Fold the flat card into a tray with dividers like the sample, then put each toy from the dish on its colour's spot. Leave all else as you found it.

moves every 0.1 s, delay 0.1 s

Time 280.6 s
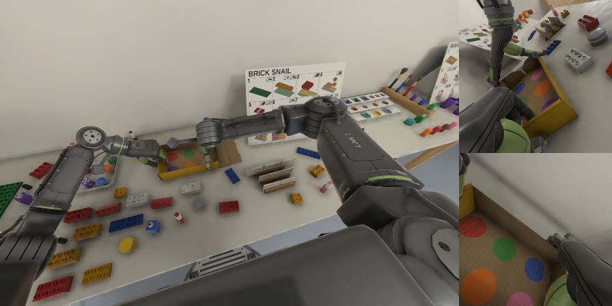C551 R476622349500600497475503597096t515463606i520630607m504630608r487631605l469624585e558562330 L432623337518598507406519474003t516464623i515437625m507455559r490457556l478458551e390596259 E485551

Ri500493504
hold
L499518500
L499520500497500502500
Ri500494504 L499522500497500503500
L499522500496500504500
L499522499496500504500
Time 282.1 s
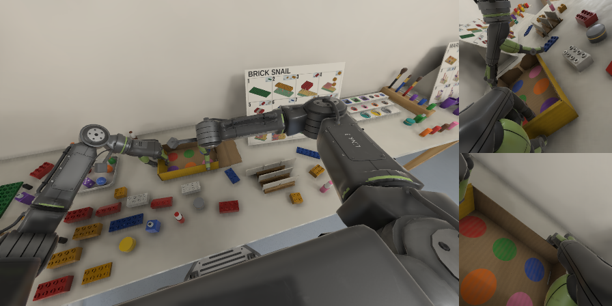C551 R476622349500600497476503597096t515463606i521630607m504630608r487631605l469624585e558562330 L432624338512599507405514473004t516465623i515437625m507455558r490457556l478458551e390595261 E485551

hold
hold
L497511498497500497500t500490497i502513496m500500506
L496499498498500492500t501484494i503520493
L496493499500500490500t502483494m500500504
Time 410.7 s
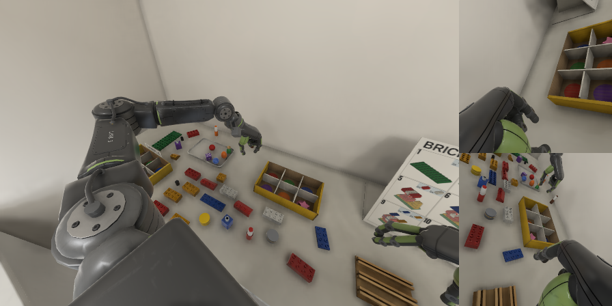C543 R592595267500600500456500590096t515488623i523601626m506606625r490541566l479539560e618567176 L519607370501600499403500477021t515478625i515428626m507457574r490460566l479461559e425554341 E543543

L463499538
L464499537
L466501534
L474507526
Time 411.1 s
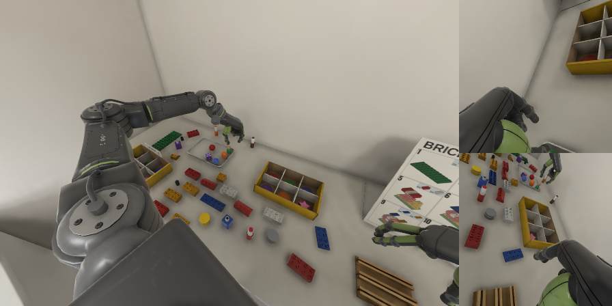C543 R592595267500600500456500590096t515488623i523601626m506606625r490541566l479539560e618567176 L502607387501600499403500477021t515478625i515428626m507457574r490460566l479461559e420554338 E543543

L483512517
L492508508
hold
hold
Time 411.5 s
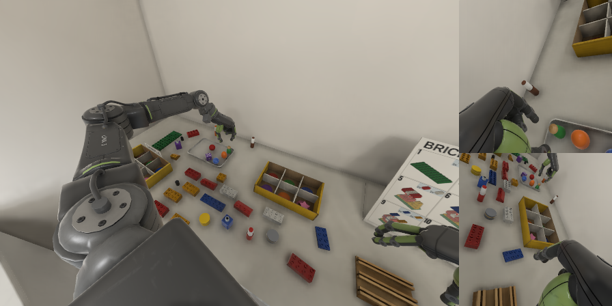C543 R592595267500600500456500590096t515488623i523601626m506606625r490541566l479539560e618567176 L496611394500600499403500477021t515478625i515428626m507457574r490460566l479461559e420555338 E543543

hold
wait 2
L501499498
hold
hold
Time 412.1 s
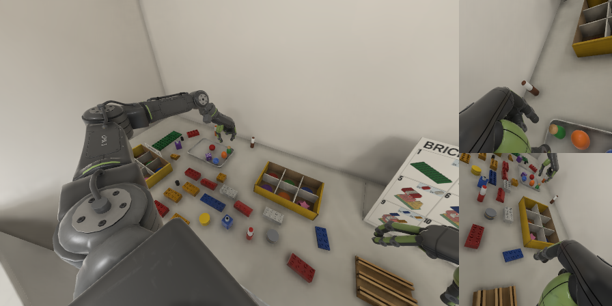C543 R592595267500600500456500590096t515488623i523601626m506606625r490541566l479539560e618567176 L496611394500600500403500477021t515478625i515428626m507457574r490460566l479461559e420555338 E543543

hold
Re500500501 L504505496e501497501
L508513493
L507518494
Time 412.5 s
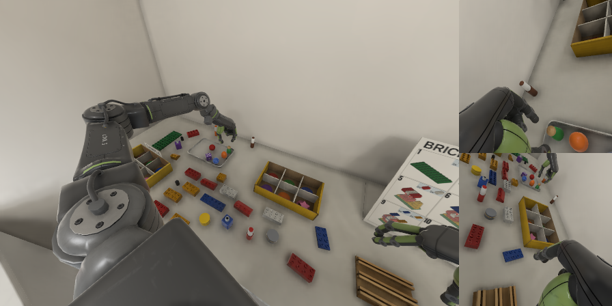C543 R592595267500600500456500590096t515488623i523601626m506606625r490541566l479539560e618567176 L497613393500600500403500477021t515478625i515428626m507457574r490460566l479461559e420555338 E543543

L503521496
L501518498
L500513499
L500506499
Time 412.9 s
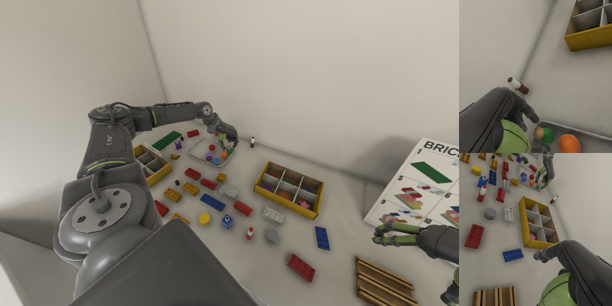C543 R592594267500600500456500590096t515488623i523601626m506606625r490541566l479539560e618567176 L499622392500600499403500477021t515478625i515428626m507457574r490460566l479461559e422556339 E543543

hold
hold
Lt500494500i500505500
hold
Li500505500
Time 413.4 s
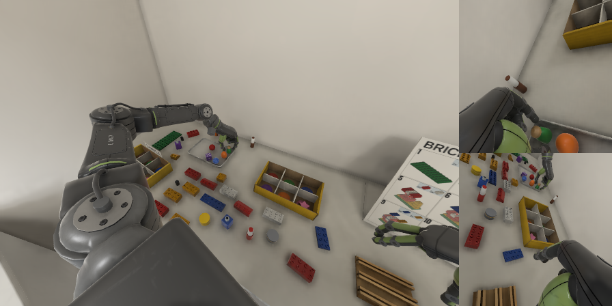C543 R592594267500600500456500590096t515488623i523601626m506606625r490541566l479539560e618567176 L499623391500600500403500477020t515478625i515429626m507457574r490460566l479461559e422557339 E543543

Lt500495500i500506500
Lt500496500i500505500
Lt500496500i500506500
Lt500496500i501506500
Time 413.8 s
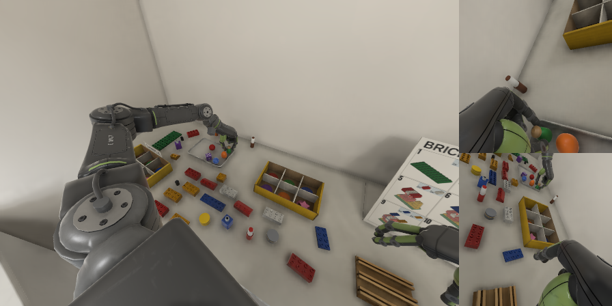C543 R592595267500600500456500590096t515488623i523601626m506606625r490541566l479539560e618567176 L499623391500600500403500477009t515470625i515436626m507457574r490460566l479461559e422557339 E543543

Lt500499500i500502500
Lt500495498i500505498
Lt501490497i501509497m500500497r500500497l500500498
Lt501488496i502511496
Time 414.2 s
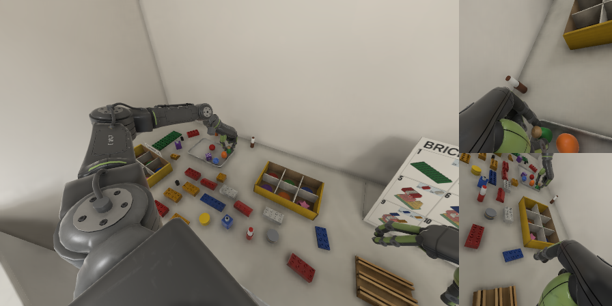C543 R592595267500600500456500590096t515488623i523601626m506606625r490541566l479539560e618567176 L499623392500600500403500477007t515470625i515438626m507457574r490460566l479461559e422557339 E543543

Lt500493498i501507498m500500497r500500497l501500497
L499501499t500495499i500504499m500500497r500500497
Lm500500497r500500497l500500498
Lm500500497l500500498
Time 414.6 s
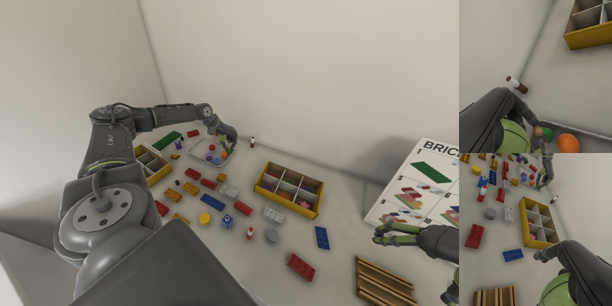C543 R592595267500600500456500590096t515488623i523601626m506606625r490541566l479539560e618567177 L499622392500600500403500477003t515467624i516442625m507457570r490460562l479461557e422557339 E543543

hold
Lr500499499l500499499
hold
L500499499
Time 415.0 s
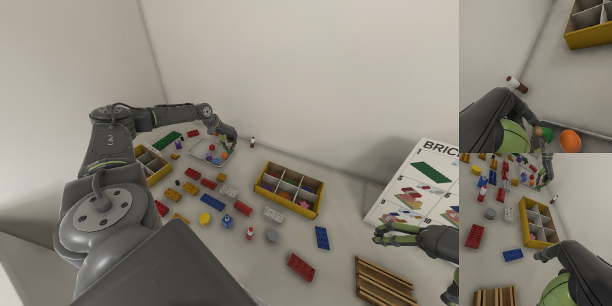C543 R592595267500600500456500590096t515488623i523601626m506606625r490541566l479539560e618567177 L499622392500600500403500477003t515467624i516441625m507456568r490460560l479460554e422557339 E543543

L500495499
L501487498
L504477497t501492498i501507498m500499499r499499499l500500499
L509470493t501491497i501509497m500499498
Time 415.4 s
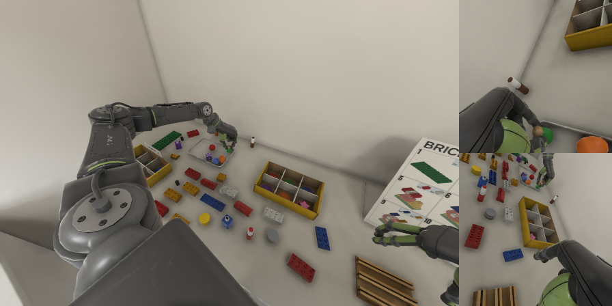C543 R592595267500600500456500590096t515488623i523601626m506606625r490541566l479539560e618567176 L499620391500600500403500477002t515466624i516441625m507456568r491459560l479460554e422556339 E543543

L517465486t501490497i501510497m500500497r500499498l500499498
L525470479
L534483473m500500497r500499498l500499498
Re500500501 L539494470e515495508
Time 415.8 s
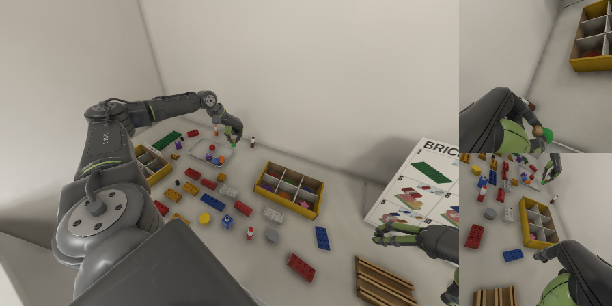C543 R592594267500600500456500590096t515488623i523601626m506606625r490541566l479539560e618567177 L506607386500600500403500477002t515466624i516442625m507456565r490458558l478459553e422554339 E543543

L541498468
L541498468
L540499468
L540499468
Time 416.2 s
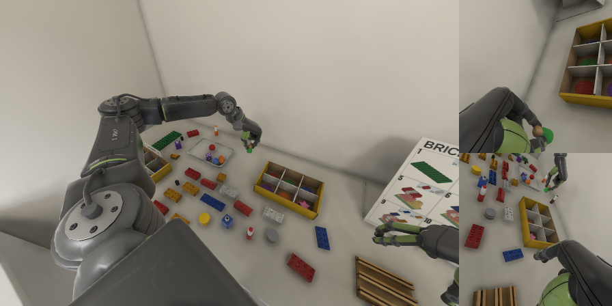C543 R592594267500600500456500590096t515488623i523601626m506606625r490541566l479539560e618567177 L524606373500600500403500477002t515466624i516442625m507456563r490458557l478458551e430552343 E543543

L540499468e530495510
L540499469
L540498469
L539499469
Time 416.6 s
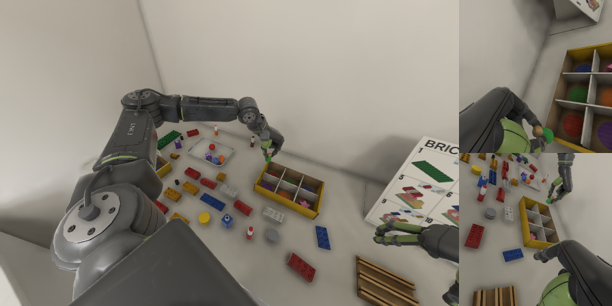C543 R592593267500600500456500590096t515488623i523601626m506606625r490541566l479539560e618566177 L542605359500600500403500477002t515466624i516442625m507456563r490458557l478458551e443550348 E543543

L537500470
L531503475r500499499
L522508482
L513510489
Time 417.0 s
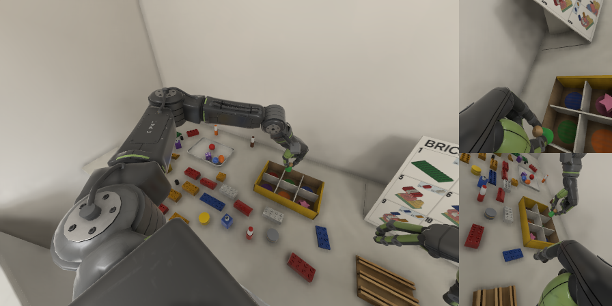C543 R591593267500600500456500590096t515488623i523601626m506606625r490541566l479539560e618566177 L558605347500600500403500477002t515466624i516442625m507456563r490457557l478458551e459550350 E543543

hold
L500500499
hold
hold
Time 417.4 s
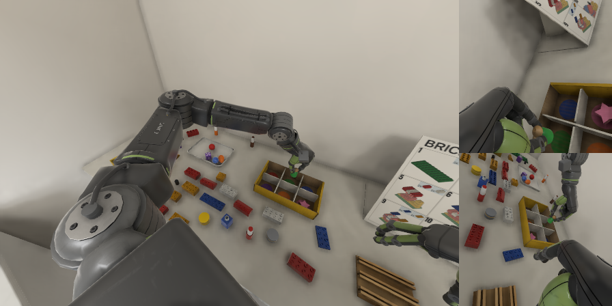C543 R591593267500600500456500590096t515488623i523601626m506606625r490541566l479539560e618566177 L562608344500600500403500477002t515466624i516442625m507456563r490457556l478458551e463551350 E543543

hold
hold
L498499501
hold
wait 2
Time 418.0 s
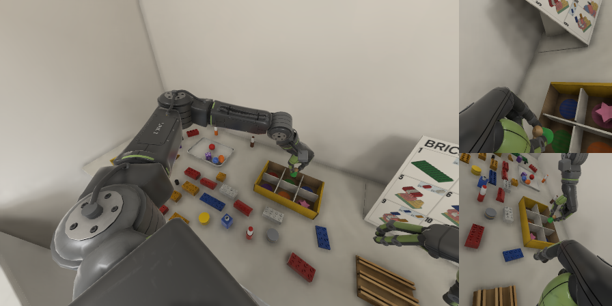C543 R591594267500600500456500590096t515488623i523601626m506606625r490541566l479539560e618566177 L561608345500600500403500477002t515466624i516442625m507456563r490457556l478458551e462551350 E543543

Re499497500 L499510499501499500500e502501500
L499520498
L499525498
L498526499
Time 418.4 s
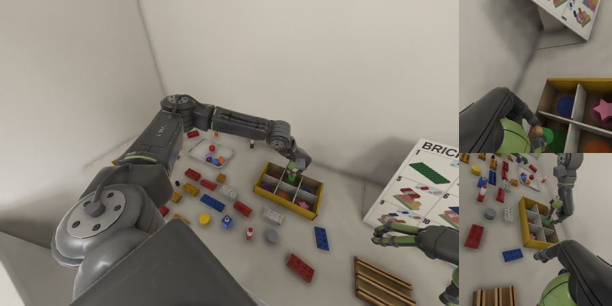C543 R591595267500600500456500590096t515488623i523601626m506606625r490541566l479539560e618567176 L561616344500600500403500476002t515466624i516442625m507456563r490457556l478458551e463554350 E543543

L499519500500500500500
L499513499
L499507499
hold
